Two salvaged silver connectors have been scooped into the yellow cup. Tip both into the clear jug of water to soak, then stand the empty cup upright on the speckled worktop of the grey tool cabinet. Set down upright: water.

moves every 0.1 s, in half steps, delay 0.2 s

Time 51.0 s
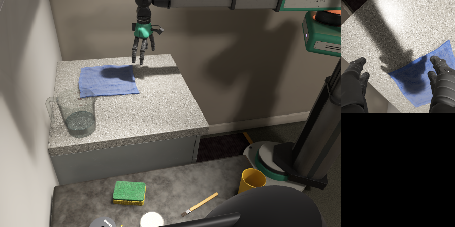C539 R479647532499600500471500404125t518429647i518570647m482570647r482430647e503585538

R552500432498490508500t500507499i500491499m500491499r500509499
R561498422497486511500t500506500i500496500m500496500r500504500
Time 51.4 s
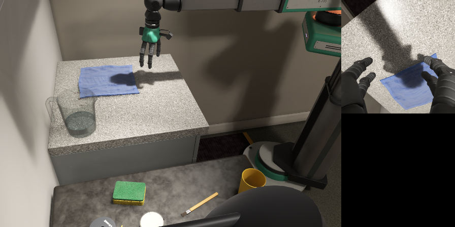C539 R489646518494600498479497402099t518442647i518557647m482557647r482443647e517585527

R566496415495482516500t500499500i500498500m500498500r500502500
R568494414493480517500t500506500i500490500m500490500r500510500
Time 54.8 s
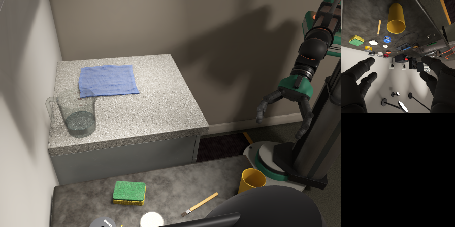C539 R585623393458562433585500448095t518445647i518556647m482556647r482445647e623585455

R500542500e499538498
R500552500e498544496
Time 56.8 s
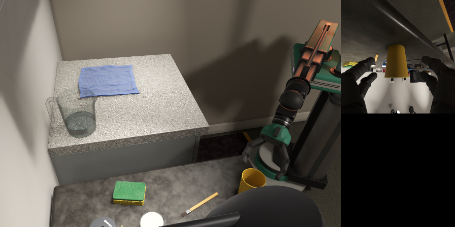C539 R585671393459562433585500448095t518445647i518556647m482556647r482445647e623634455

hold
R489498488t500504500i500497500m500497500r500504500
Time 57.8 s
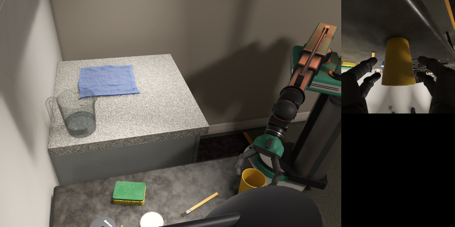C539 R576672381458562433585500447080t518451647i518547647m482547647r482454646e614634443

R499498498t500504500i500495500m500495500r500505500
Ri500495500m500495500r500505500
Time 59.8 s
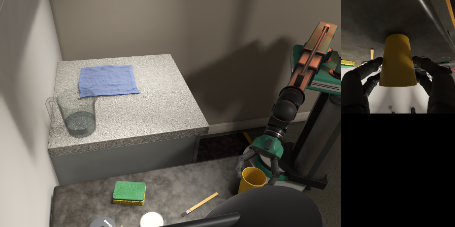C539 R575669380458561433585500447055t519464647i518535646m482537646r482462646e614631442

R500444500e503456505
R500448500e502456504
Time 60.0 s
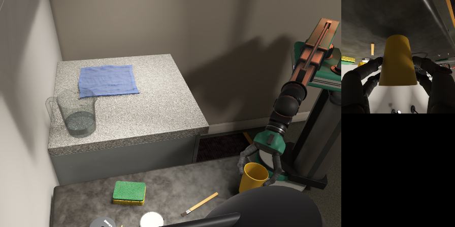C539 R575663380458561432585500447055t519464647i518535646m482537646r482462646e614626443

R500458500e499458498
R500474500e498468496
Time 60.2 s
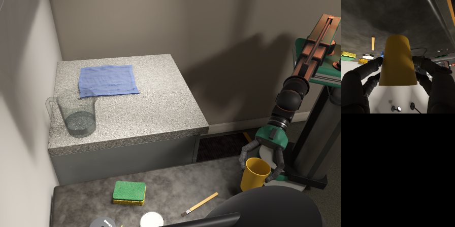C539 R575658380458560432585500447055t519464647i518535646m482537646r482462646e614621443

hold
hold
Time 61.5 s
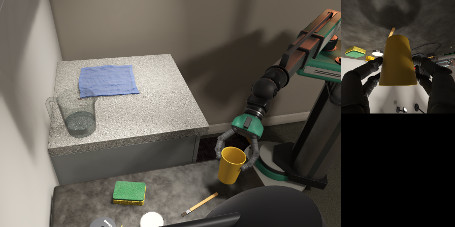C539 R554655386461562432586499449055t519464647i518535646m482537646r482462646e594617447

R394498531495494496500
R397494532494494494500
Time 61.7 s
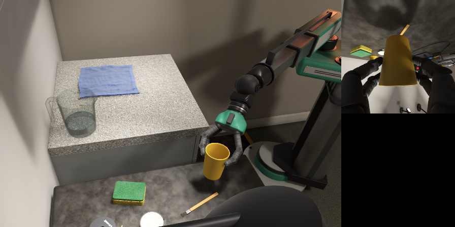C539 R539655390463562431587498451055t519464647i518535646m482537646r482462646e576617452

R397492532492492493500
R395488533490492494500
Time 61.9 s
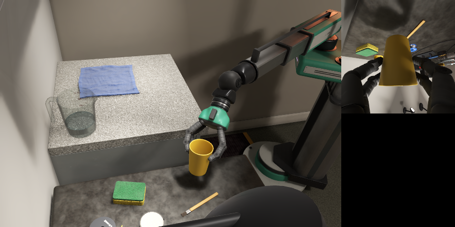C539 R528655393466562429588495453055t519464647i518535646m482537646r482462646e564617455

R396484535487494493500
R398480534484494491500
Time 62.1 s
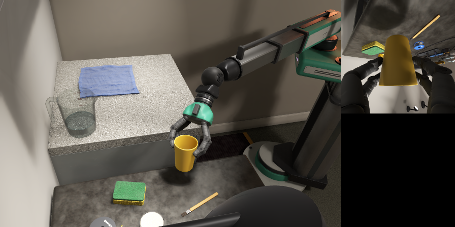C539 R516654397470560426590491457055t519464647i518535646m482537646r482462646e551617460

R399474536480494488500
R402470534477494487500
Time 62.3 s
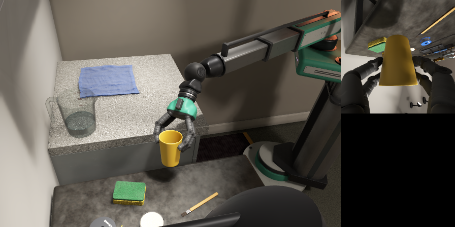C539 R505652400474557422590486459055t519464647i518535646m482537646r482462646e538617464

R408460536475496486500
R412452535469498485500
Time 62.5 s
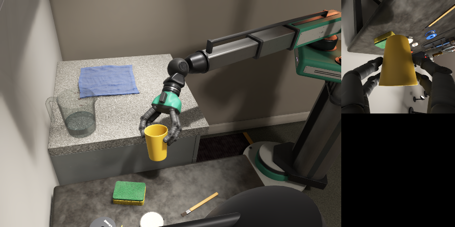C539 R494648404479552417590478463055t519464647i518535646m482537646r482462646e525617470

R427446532466500484500
R444442527466500484500
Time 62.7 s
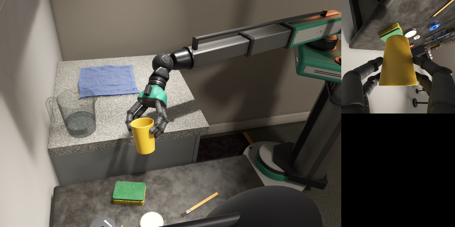C539 R484644407482544412589470467055t519464647i518535646m482537646r482462646e514617476

R460438523465500485500
R470438520466502484500
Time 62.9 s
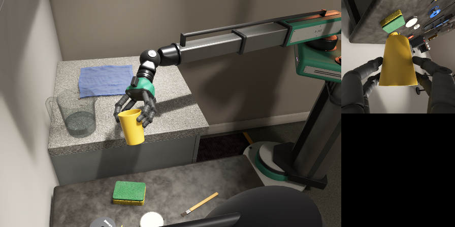C539 R477637411485534407587460471055t519464647i518535646m482537646r482462646e506617481

R468440517467504481500
R457444514468504478500
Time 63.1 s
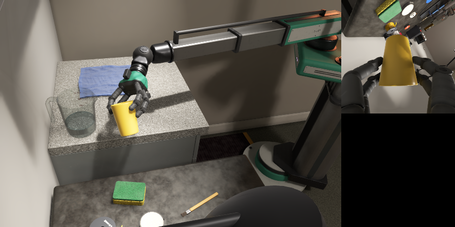C539 R472630413487523403584451477055t519464647i518535646m482537646r482462646e502617484

R439454510472502474500
R426462510477502469500
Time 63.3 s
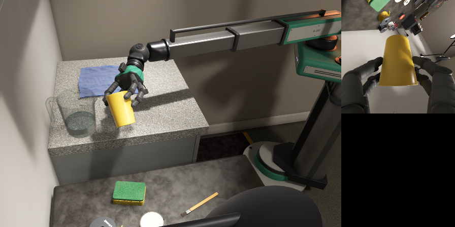C539 R469624415487512402580442482055t519464647i518535646m482537646r482462646e498617486

R422472512482502466500
R429480511486502465500
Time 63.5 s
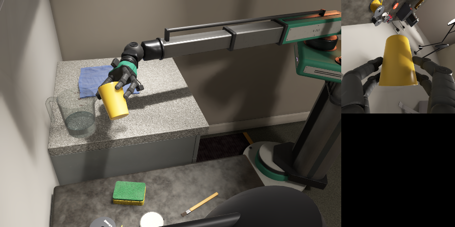C539 R464620415487506401575435486055t519464647i518535646m482537646r482462646e494617487

R438486508488502465500
R446492509490502464500
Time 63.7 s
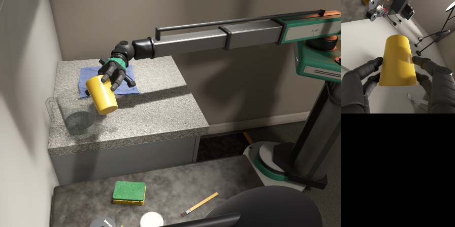C539 R453616417486500401563423492055t519464647i518535646m482537646r482462646e482617488

R456496510492502464500
R464498508494500463500
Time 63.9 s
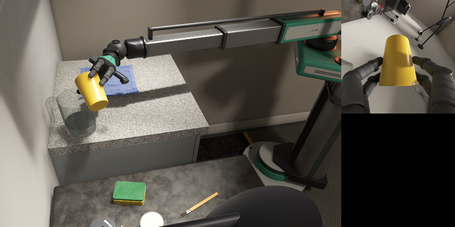C539 R446615418485498401552415494055t519464647i518535646m482537646r482462646e477617488

R476498506494500463500
R485500506494502463500
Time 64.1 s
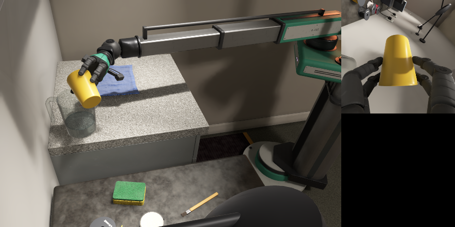C539 R441615419485497401539408497055t519464647i518535646m482537646r482462646e473617489

R492500506494502463500
R495500507494500463500
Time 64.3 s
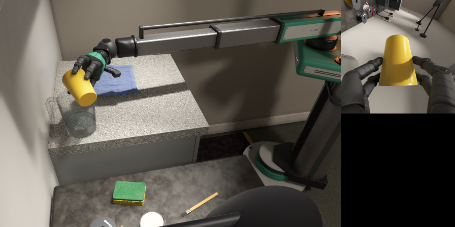C539 R439615419484497401526403499055t519464647i518535646m482537646r482462646e472617490

R495500507494500463500
R495498507494500463500
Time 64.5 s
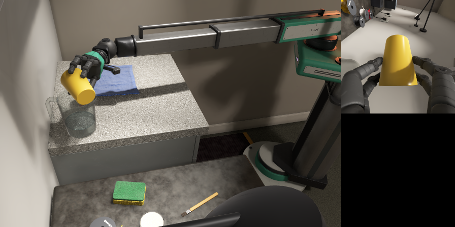C539 R438615420483497401511401501055t519464647i518535646m482537646r482462646e471617490

R495498507492500464500
R493500508492500464500
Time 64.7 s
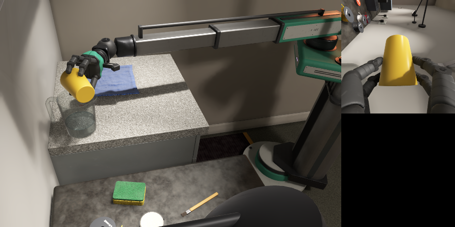C539 R438615421483497401497400503055t519464647i518535646m482537646r482462646e471617491

R492500506494500463500
R492500506494500463500
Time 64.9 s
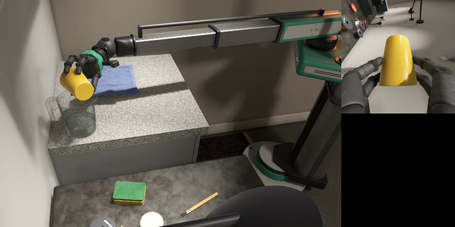C539 R437615422483497402483402506055t519464647i518535646m482537646r482462646e471617492

R492500506492500464500
R490498507492500464500
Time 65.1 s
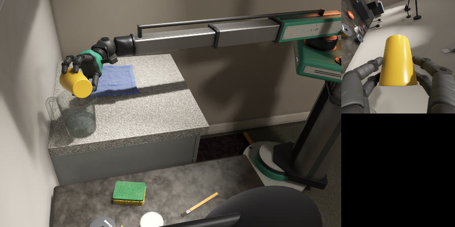C539 R436615422482497402469405508055t519464647i518535646m482537646r482462646e470617492

R490500507492500464500
R492500506492500464500
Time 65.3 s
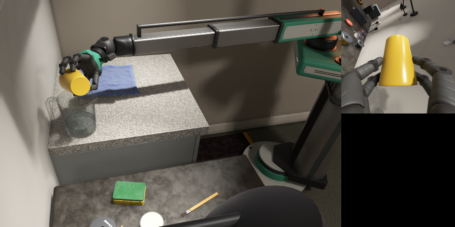C539 R435615423482497402456411511055t519464647i518535646m482537646r482462646e469617493

R494498506494500467500
R494498506494500472500
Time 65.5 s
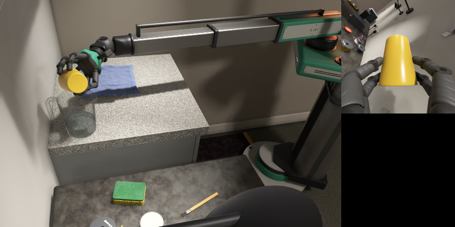C539 R434615424481497402443419513055t519464647i518535646m482537646r482462646e469617493

R496500502496500484500
hold
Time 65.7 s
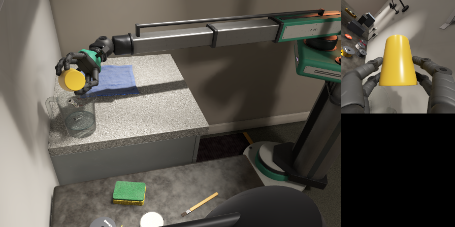C539 R433615424481497402434426515055t519464647i518535646m482537646r482462646e468617494

R500500500500500500500
hold
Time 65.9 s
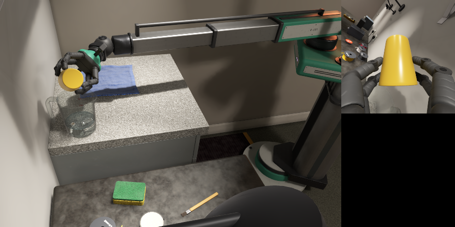C539 R433615425481497402431430516055t519464647i518535646m482537646r482462646e468617494

hold
hold
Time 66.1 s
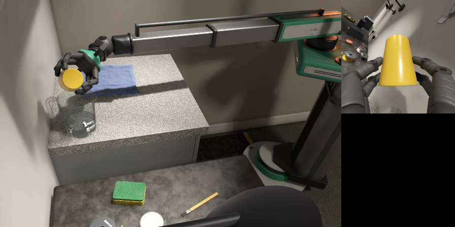C539 R433615425481497402431430516055t519464647i518535646m482537646r482462646e468617494

hold
hold
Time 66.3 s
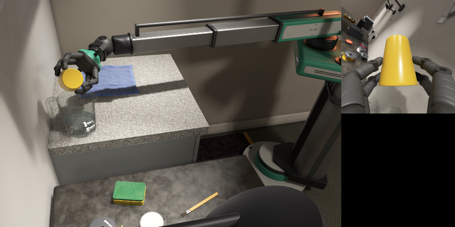C539 R433615425481497402431430516055t519464647i518535646m482537646r482462646e468617494

hold
hold
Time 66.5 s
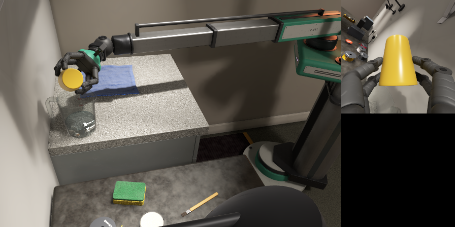C539 R433615425481497402431430516055t519464647i518535646m482537646r482462646e468617494

hold
hold
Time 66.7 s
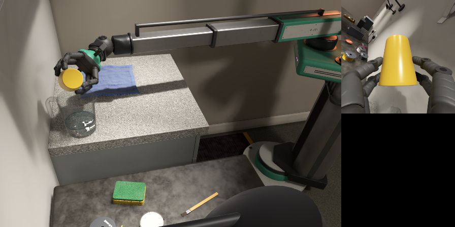C539 R433615425481497402431430516055t519464647i518535646m482537646r482462646e468617494

hold
R500496500
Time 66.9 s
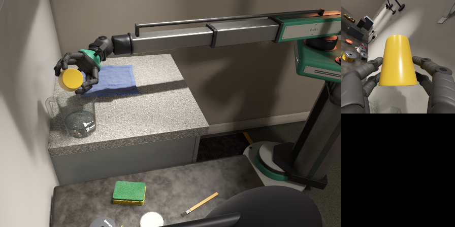C539 R433615425481497402431430516055t519464647i518535646m482537646r482462646e468617494

R500486500e500486500
R500480500e500480500
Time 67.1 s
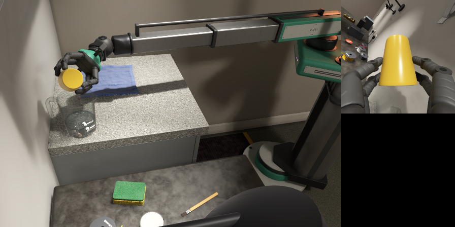C539 R433615425481497402431430516055t519464647i518535646m482537646r482462646e468616494

R500484500e500484500
hold
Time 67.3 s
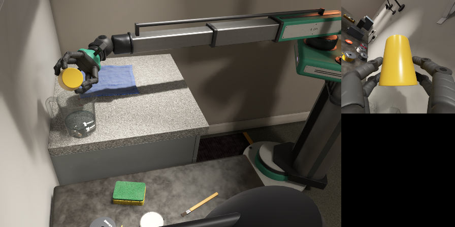C539 R433613425481497402431430516055t519464647i518535646m482537646r482462646e468614494

hold
hold
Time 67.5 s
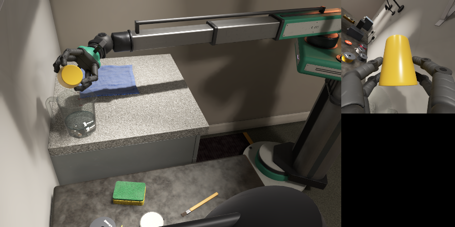C539 R433611425481497402431430516055t519464647i518535646m482537646r482462646e468613494

hold
R500500500504500520500
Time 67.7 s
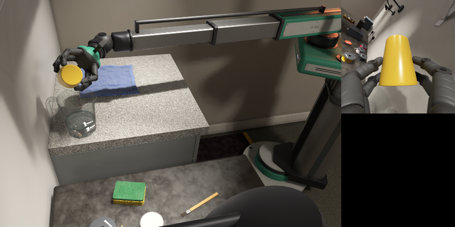C539 R433612425481497402431430516055t519464647i518535646m482537646r482462646e468613494

R500500500508502545500
R500500500514502569500
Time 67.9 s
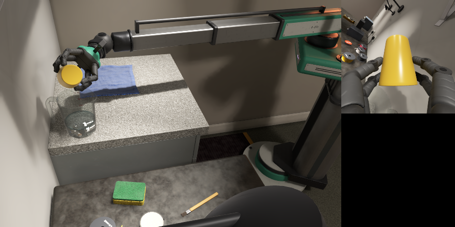C539 R433612425481497402432428515055t519464647i518535646m482537646r482462646e468613494

R502500499517502584500
R500500500518502590500
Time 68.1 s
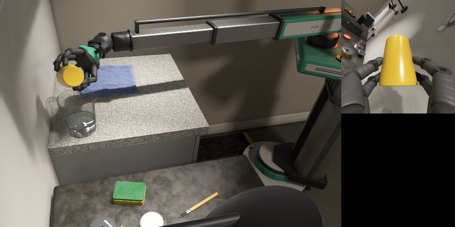C539 R433612425481497402449415513055t519464647i518535646m482537646r482462646e468613494

R500500500518504590500
R500500500516504582500
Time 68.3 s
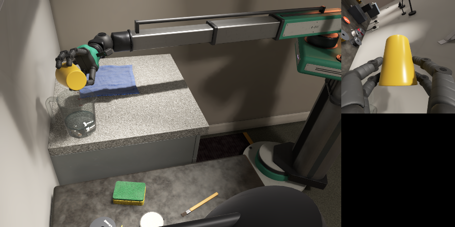C539 R433612425481497402472404508055t519464647i518535646m482537646r482462646e468613494

R504500500514502569500
R519504506512502552500
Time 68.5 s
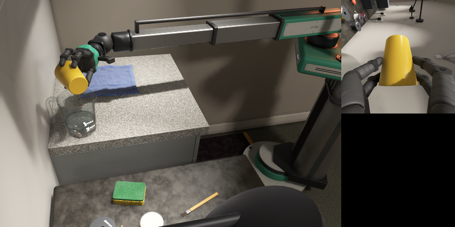C539 R433612425481497402514401500055t519464647i518535646m482537646r482462646e468613494

R541508512513502541500
R560512520514504535500
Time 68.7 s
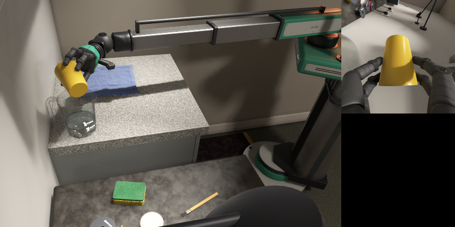C539 R434612425481497402537407495055t519464647i518535646m482537646r482462646e470613494

R570520526517504532500
R578526531520504528500
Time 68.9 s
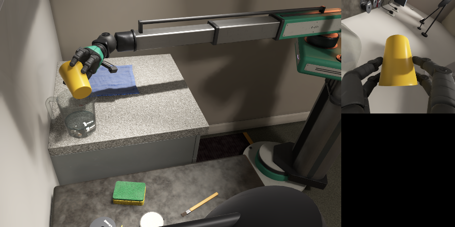C539 R439613427480499402550414491055t519464647i518535646m482537646r482462646e477613496

R580530535521506527500
R579536537525506525500
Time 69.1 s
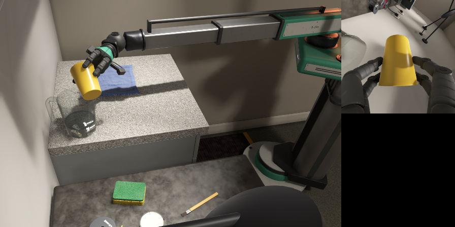C539 R447615430478503402560421484055t519464647i518535646m482537646r482462646e486613500

R571542539528506523500
R558548541531506520500
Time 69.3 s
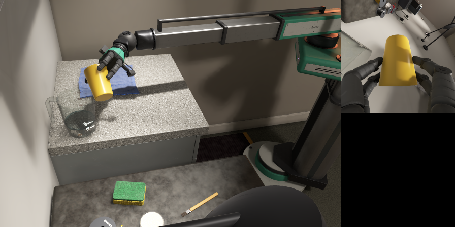C539 R456619434475509404567430476055t519464647i518535646m482537646r482462646e497613503

R549554542534506516500
R538556541534506513500
